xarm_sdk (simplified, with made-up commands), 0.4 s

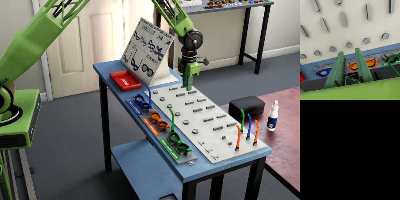R 849 89 993, 0 0 -100, 27 -96 0, 25. Base. Camera 471 -1256 1705, 14 86 -49, 99 -15 1
arm.set_servo_cartesian([849.4, 88.9, 992.7, -179.9, -0.1, 15.8])
arm.set_gripper_position(204)
base.move(0.0, 0.0, 0.0)

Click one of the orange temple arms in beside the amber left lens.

arm.set_servo_cartesian([906.9, 9.1, 976.0, -180.2, -0.5, 15.6])
base.move(0.0, 0.1, 0.0)
